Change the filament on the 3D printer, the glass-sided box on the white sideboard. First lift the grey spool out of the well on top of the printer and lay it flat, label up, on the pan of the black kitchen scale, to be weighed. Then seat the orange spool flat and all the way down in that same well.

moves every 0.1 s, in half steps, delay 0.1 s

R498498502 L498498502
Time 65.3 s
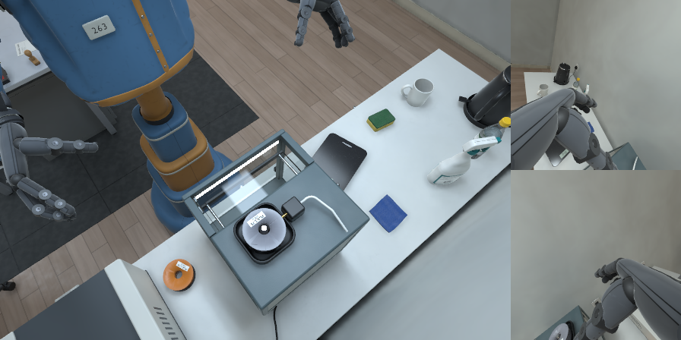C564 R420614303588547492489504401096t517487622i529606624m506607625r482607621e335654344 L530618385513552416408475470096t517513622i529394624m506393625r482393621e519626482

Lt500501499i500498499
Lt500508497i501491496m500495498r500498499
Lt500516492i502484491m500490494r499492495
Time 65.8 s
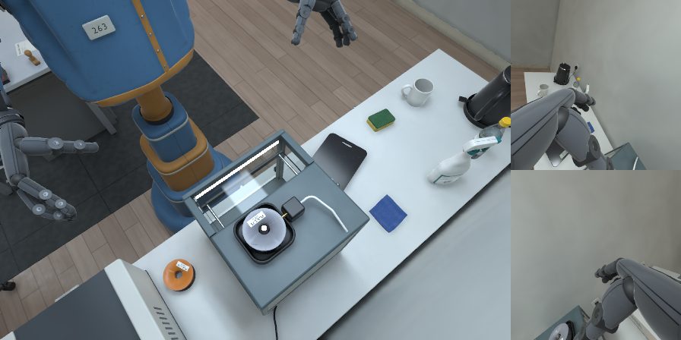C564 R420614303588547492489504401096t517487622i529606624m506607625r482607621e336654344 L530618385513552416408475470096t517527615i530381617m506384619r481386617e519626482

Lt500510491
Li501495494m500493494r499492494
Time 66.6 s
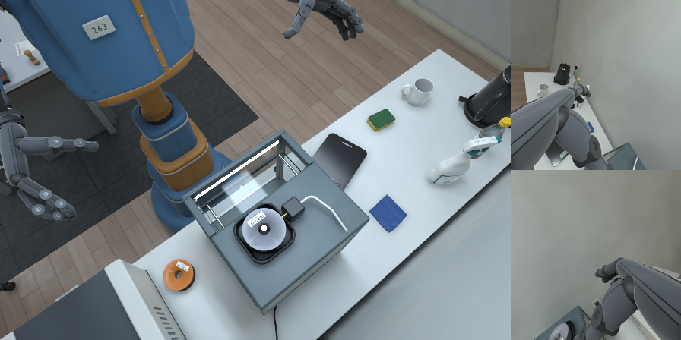C564 R420614303588547492489504401096t517481619i530612621m506612622r482609620e336654344 L530618385513552416408475470096t517537606i532370606m506369608r480369604e519626482

Rt500483488i502517487m500516488r498517488
Ri501511490m500509492
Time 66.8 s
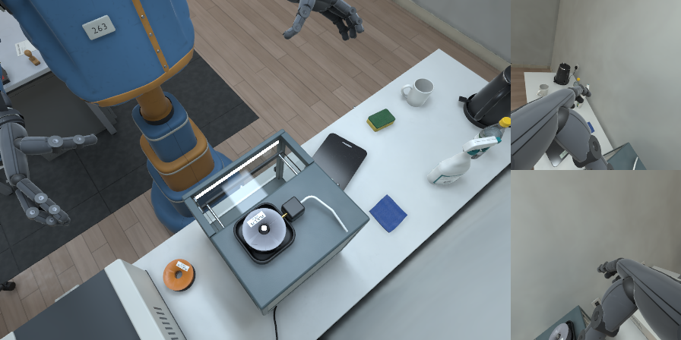C564 R420614303588547492489504401096t517466609i531626610m506625612r480623611e336654344 L530618385513552416408475470096t517537606i532370606m506369608r480369604e519626482

Rt500496495i501505494m500508493r499508494
Rm500505496r499506495
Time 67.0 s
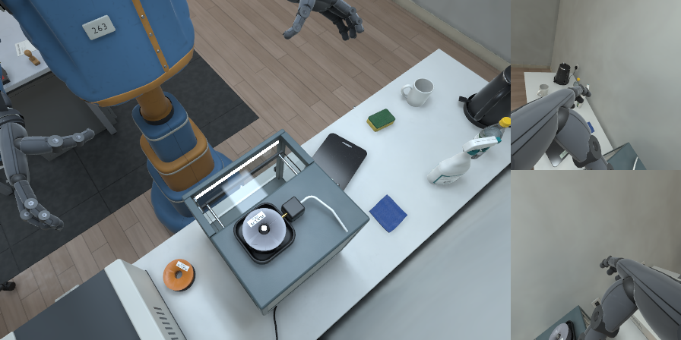C564 R420614303588547492489504401096t517464607i532629607m506629609r480627607e336654344 L530618385513552416408475470096t517537606i532370606m506369608r480369604e519626482

hold
R496502501e507508503 L496500501e496516493
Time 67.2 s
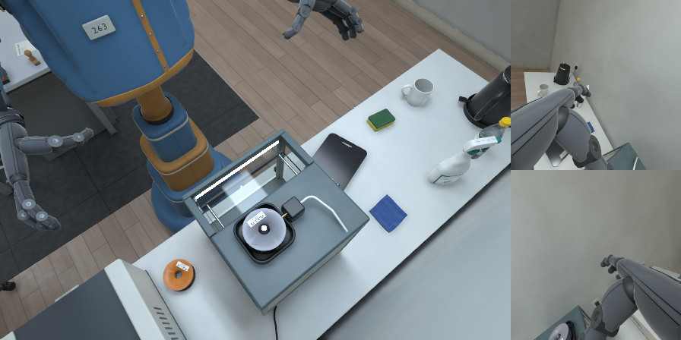C564 R420614303588547492489504401096t517464607i532630606m506631608r480630605e336654344 L530618385513552416408475470096t517537606i532370606m506369608r480369604e519626482

R496512501r500501499e518524509 L496512501e488546482
R498526502e525542511 L496528503e481572475
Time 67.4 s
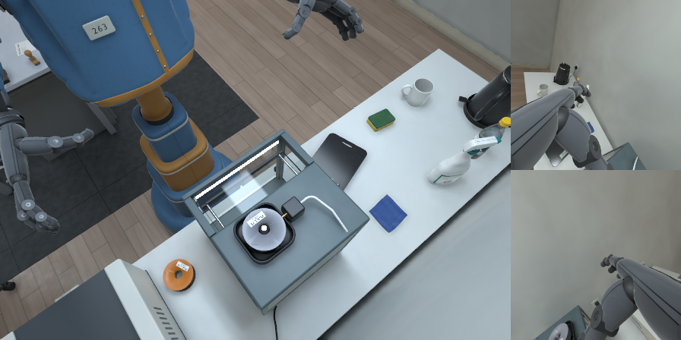C564 R420616303588547492489504401096t517464607i532630606m506631608r480630604e337657345 L530619385513552416408475470096t517537606i532370606m506369608r480369604e518630481

R498540502e526554515 L498540502e477586476
R498550502e521560520 L498550500e475590477
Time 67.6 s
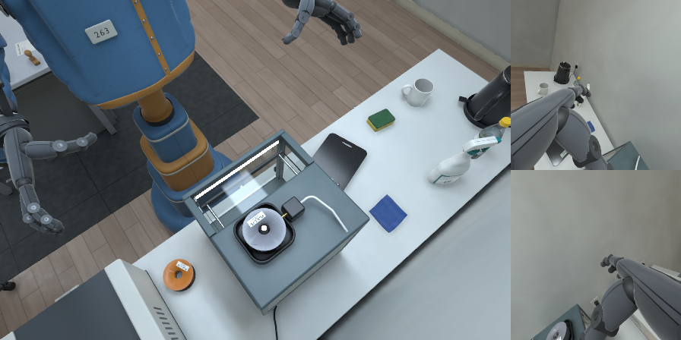C564 R420620303588547492489504401096t517464607i532630606m506631608r480631604e340663347 L530624385513552416408475470096t517537606i532370606m506369608r480369604e515639478

R498544502e519554514 L498544500e477580478
R498538502e518546509 L498536502e483568479
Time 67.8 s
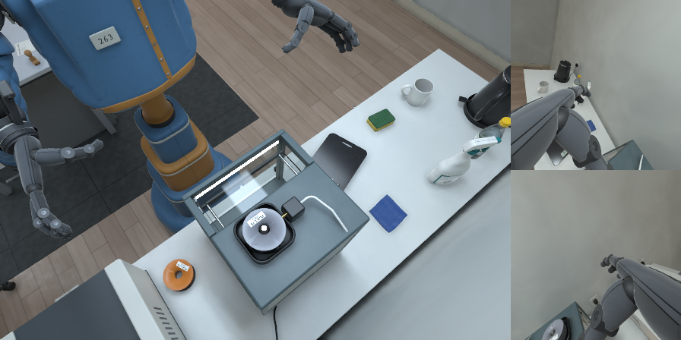C564 R420627303588547492489504401096t517464607i532630606m506631608r480631604e342669349 L530631385513552416408475470096t517537606i532370606m506369608r480369604e512649476

R496534501e515544505 L498536502e483564479
R496536503e515544505 L498536500e483564479
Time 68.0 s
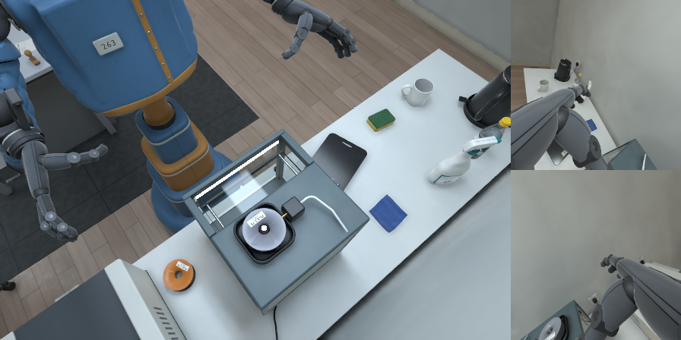C564 R420630303588547492488504401096t517464607i532630606m506631608r480631604e343674349 L530634385513552416408475470096t517537606i532370606m506369608r480369604e511656474

R498538502e516546507 L496538501e481566477
R498538502e516546507 L496538503e479566476
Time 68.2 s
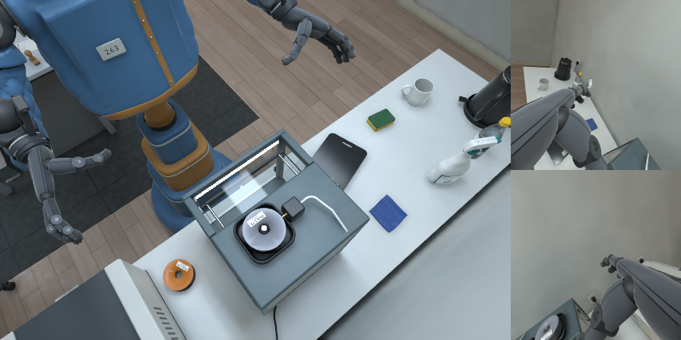C564 R420634303588547492488504401096t517464607i532630606m506631608r480631604e345679350 L530638385513552416408475470096t517537606i532370606m506369608r480369604e509663472

R498536502e517544505 L498536502e480564473
R498536502e520546506 L498536502e475568468
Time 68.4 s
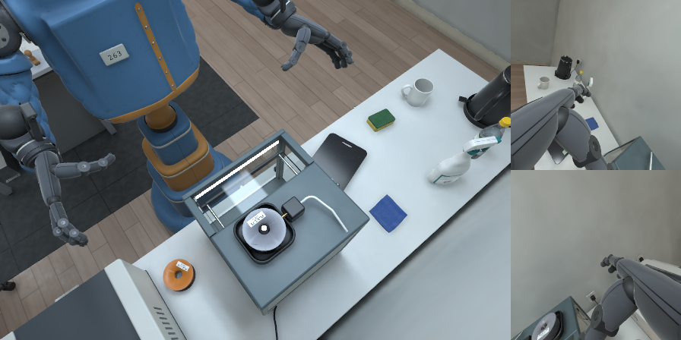C564 R420639303588547492488504401096t517464607i532630606m506631608r480631604e346684351 L530643385513552416408475470096t517537606i532370606m506369608r480369604e506670469

R498532500e526544505 L498534500e471568461
R496520501e528536498 L498520500e474560452
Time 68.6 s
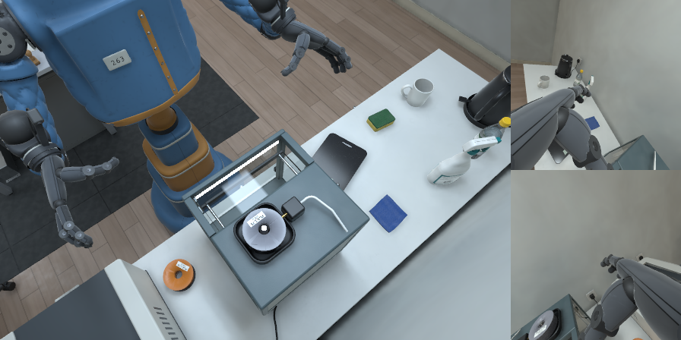C564 R420644303588547492488504401096t517464607i532630606m506631608r480631604e349689352 L530648385513552416408475470096t517537606i532370606m506369608r480369604e503678465

R498506502e524518499 L498506502e475538458
Re513504501 Le483516479
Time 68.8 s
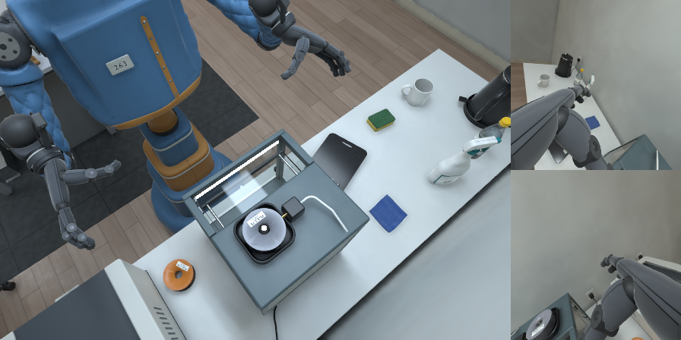C564 R420644303588547492488504401096t517464607i532630606m506631608r480631604e352691351 L530648385513552416408475470096t517537606i532370606m506369608r480369604e501682460

L496496503
hold
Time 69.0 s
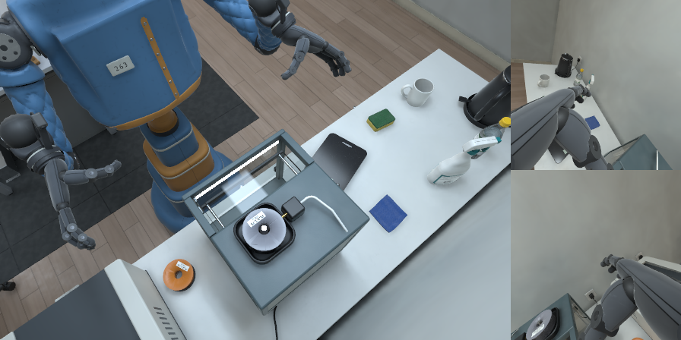C564 R420644303588547491488504401096t517464607i532630606m506631608r480631604e352691352 L530648385513552416408475470096t517537606i532370606m506369608r480369604e500683460

hold
R498518502500498502500t500503502i500497503m500496503r500496503 L493502485502502500500t500497502i500503503m500503503r500504503
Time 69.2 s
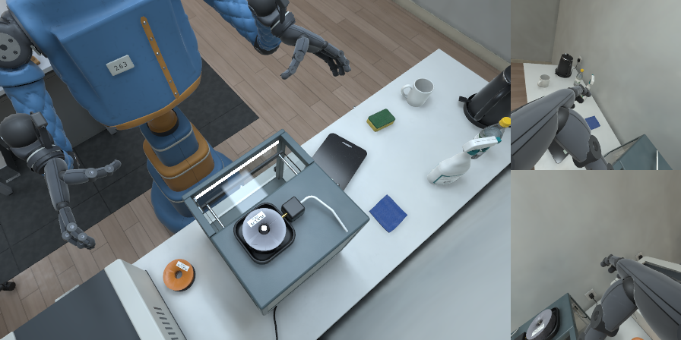C564 R420644303588547492489504401096t517464607i532630606m506631608r480631604e352691352 L530648385513552416408476470096t517537606i532370606m506369608r480369604e500683460

R497540505499498504500t500506507i499491508m500491508r501491508 L486504470504506497500t500494507i499509508m500509508r501509508
R495558507497496507500t500512509i499489510m500488510r501488510 L479502457505510497500t500488510i499511510m500512510r501512510
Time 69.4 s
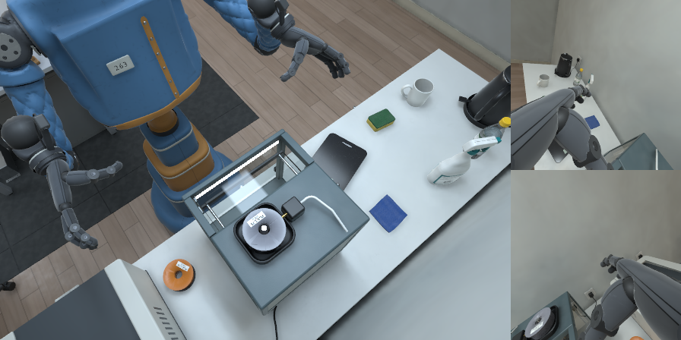C564 R420648303587548492489503401096t517466609i531627609m506628610r480627607e350693355 L529649382512553416407477472096t517535609i531373609m506372611r480373607e500682458

R496572511498494509500t500509507i499489509m500489509r501489508 L473502448505512497500t500488507i499512509m500513509r501512509
R496586511499492515500i499494504m500494504r501494504 L471504437509516494500t500487506i499512508m500511507r501511507
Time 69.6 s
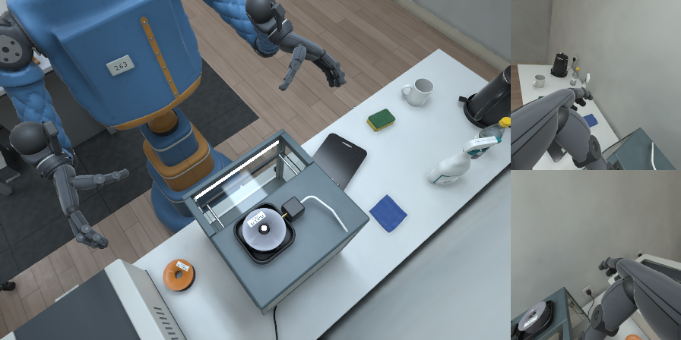C564 R419656304586551494491502400096t517474615i531620615m506620617r481619614e345696360 L526649376509555417406478475096t517527615i531381616m506380617r481381614e499682454

R496596511496490519500i500496502m500497502r500497502 L469506429512522491500t500495503i500504501m500501500r501505503
R498600511494488522500 L466506425514524491500t500505498i500502501m500501501r500501501e506478462
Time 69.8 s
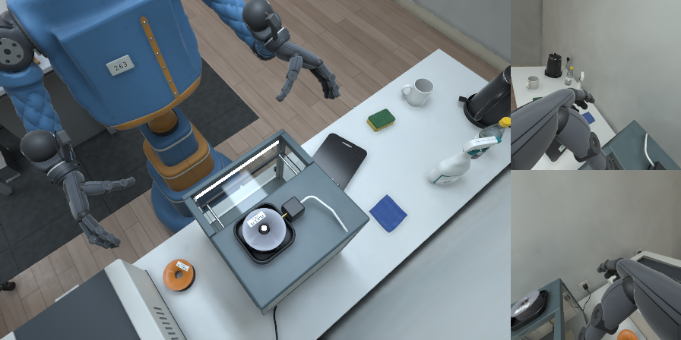C564 R419667305582557496495500400096t517475616i530616617m506618619r481617615e340699365 L523650368504559419403482482096t517521618i530387619m506385620r481386617e499680450

R499600513495486524500 L467506427514524489500t500501499i500502502m500503502r500502501
R498600511495482526500 L467506427514526489500t500496501i500502502
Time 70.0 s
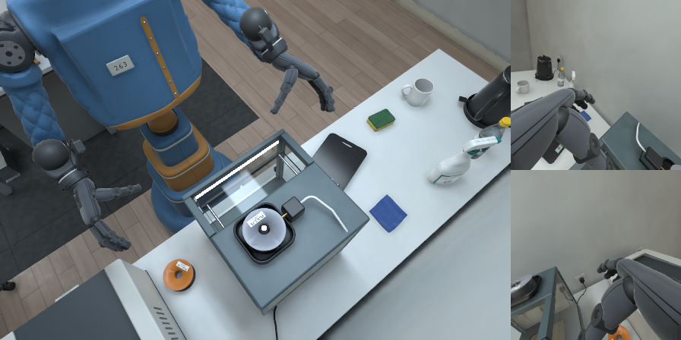C564 R419679307576564499501498400096t517476617i530616617m506617619r481617615e335699369 L519651360500563423401487490096t517525616i530386619m506385620r481386617e500677445

R500600510495480527500m500499500 L466506423514526489500t500499501i500502501m500502501
R500600508494480528500t500502501i500497501m500498500 L465504419514524487500t500487504i499510503m500506501r500501501
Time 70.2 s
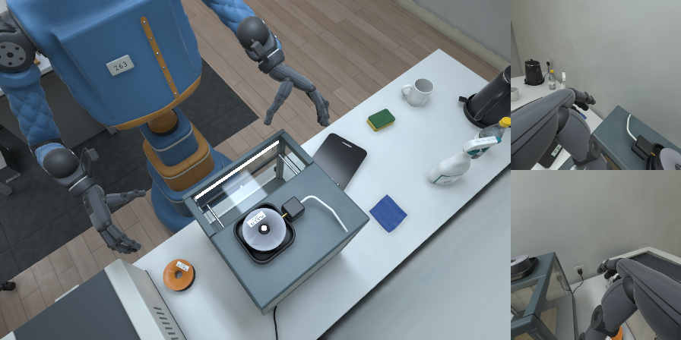C564 R419690308569572504509497400096t517476616i530616617m506617619r481616616e330699371 L515652351495568427400492499096t517520618i530388620m506388622r481388618e500675440

R501600506494480528500t500501500i500500501m500499500e472492494 L463506420514524487500t500499500i500501500m500501500
R502600502494482528500t500502501i500499500m500499500 L463506420512524487500t500498500
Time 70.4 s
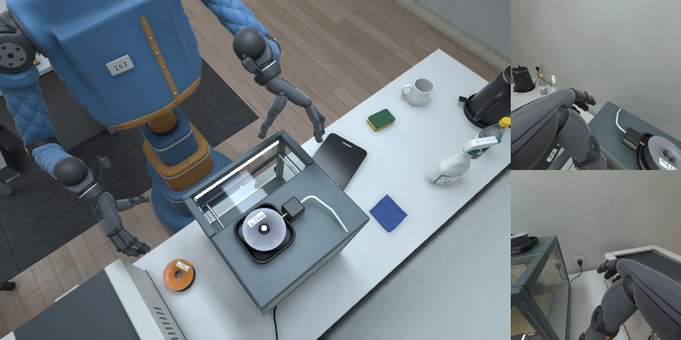C564 R419702308561579507517496402096t517477617i530615618m506616619r481616616e327698370 L511654342492572431400496508096t517515620i529393622m506390622r482388618e498672434

R505600497494486528500t500507503i500497501m500498501 L465506417508524488500m500497500
R507600493493488526500t500501500i500500499m500501500 L465506419504526489500e492470461
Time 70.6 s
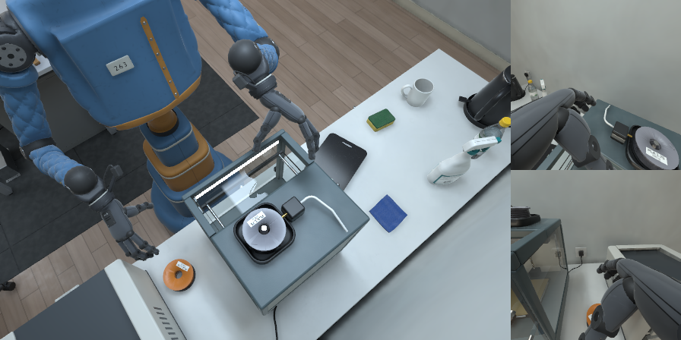C564 R419714308551585508523496403096t517478618i530614618m506615619r481616616e326698370 L507655333489575435402501517096t517517619i530390621m506389622r482388618e497669429

R508598488493490524500t500499499i500502500 L465506421504528489500m500499500e506458468
R511596483494494522500 L466504423502528491500e501460467
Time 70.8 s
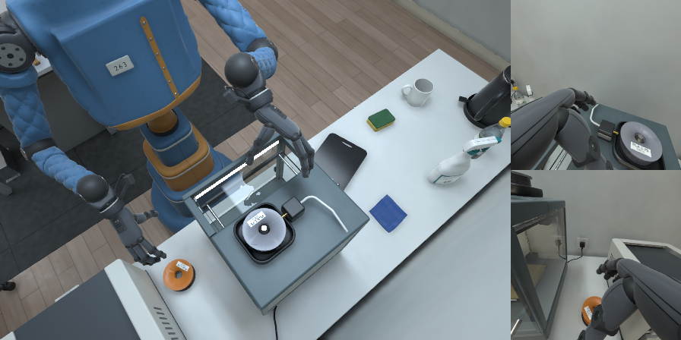C564 R420725306543590508527495404096t517479618i530615618m506616619r481616616e328698369 L503656324486577438404504528096t517518619i530389620m506388622r482388618e497665425

R512594479496498519500i500501500 L466504425501526494500e488468462
R511586475495498515500 L468504433499522496500
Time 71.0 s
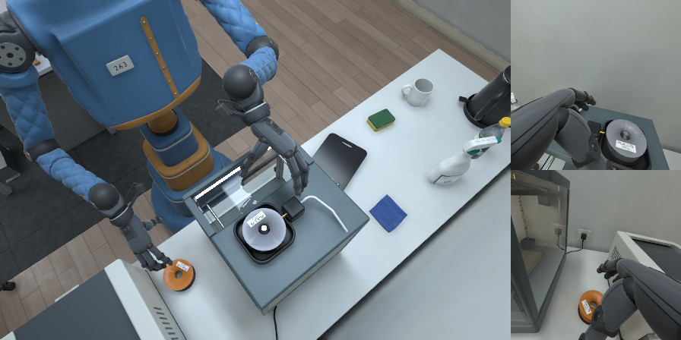C564 R421736304536593507529496404096t517478617i530616618m506617619r481616616e332699368 L499657315481578440407507537096t517518619i530389620m506388622r482388618e496661421

R509572476496498511500 L470504445499516496500
R508554478498500509500 L475502458499510496500
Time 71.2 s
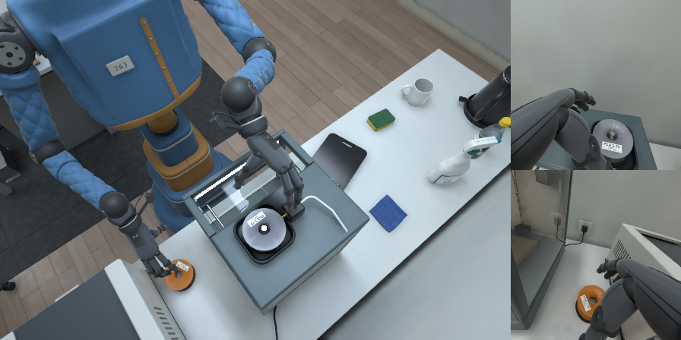C564 R422745300531595506530496405096t517477617i530616618m506617619r481616616e335699367 L496658308479579442410508543096t517518619i530389620m506388622r482388618e493659417

R505538483 L481500469500506498500
R502520491498500502500 L491500486498504500500
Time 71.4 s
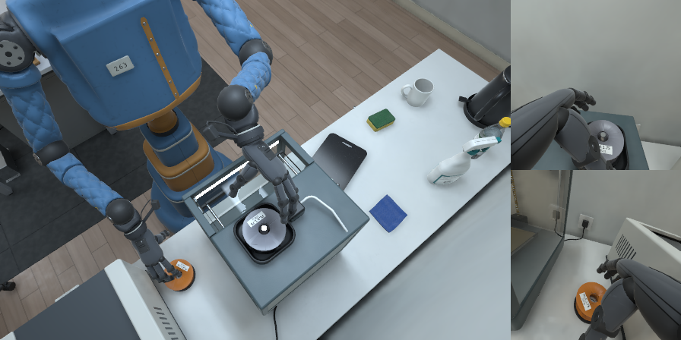C564 R423750298529595506530497405096t517477617i530616618m506617619r481616616e338699366 L494658304478579443411509546096t517518619i530389620m506388622r482388618e491657414

R502504500 L498498498
hold
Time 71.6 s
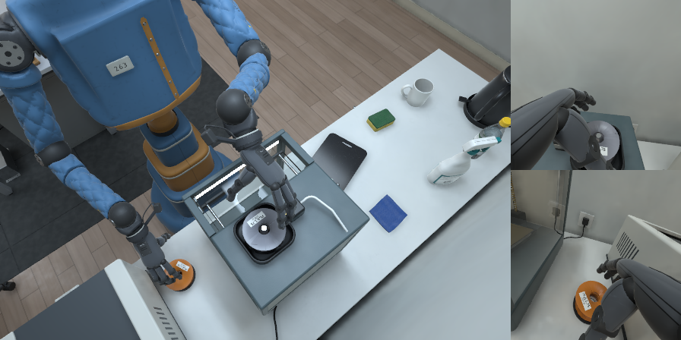C564 R423751298529596506530497405096t517477617i530616618m506617619r481616616e339699365 L493658304477578442412509546096t517518619i530389620m506388622r482388618e491657414

hold
hold
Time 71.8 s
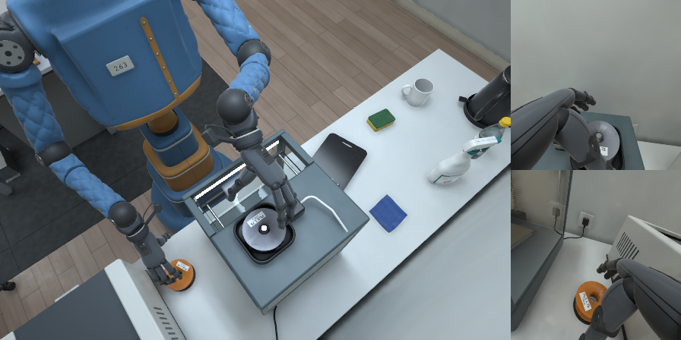C564 R423751298529596506530497405096t517477617i530616618m506617619r481616616e339699366 L493658304477578442412509546096t517518619i530389620m506388622r482388618e491657414

hold
R498496502 L499496504
R499494504 L499494506
hold
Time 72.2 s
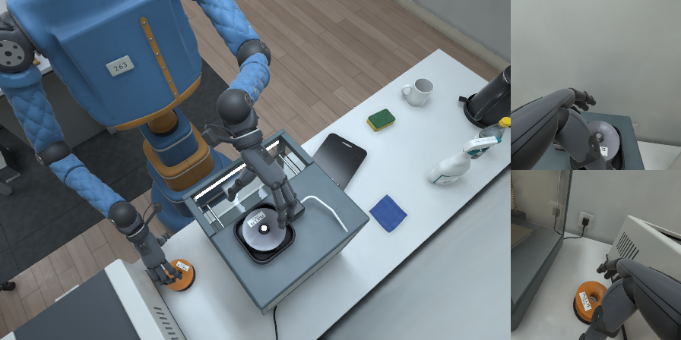C564 R423751298529596506530497405096t517477617i530616618m506617619r481616616e339699366 L493658304477578442412509546096t517518619i530389620m506388622r482388618e491657414

hold
hold
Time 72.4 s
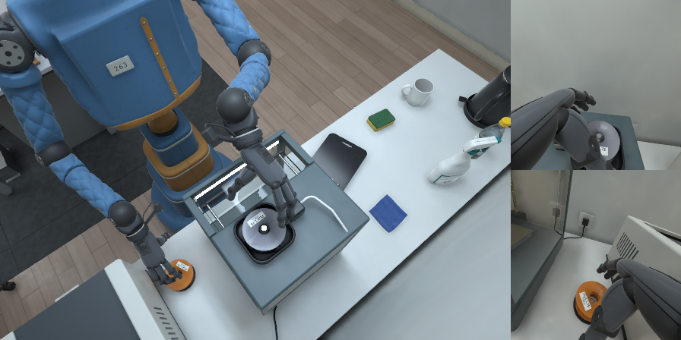C564 R423750298529596506530497405096t517477617i530616618m506617619r481616616e338699366 L493658304477578442412509546096t517518619i530389620m506388622r482388618e491657414

R505506487 L504508491
R510516469 L508520480
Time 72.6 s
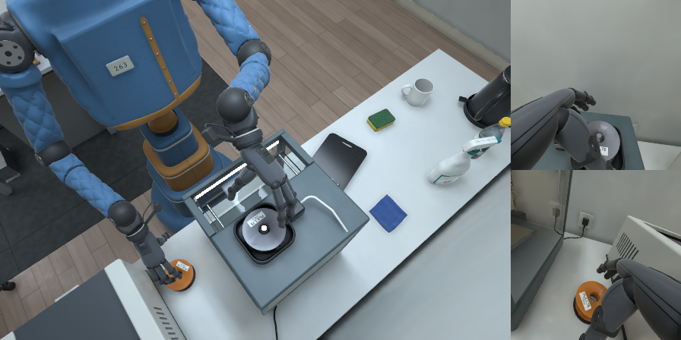C564 R423751297529596506530497405096t517477617i530616618m506617619r481616616e339699365 L494658303477578442412509546096t517518619i530389620m506388622r482388618e491657414

R512528459 L509534474
R512536459 L509542474
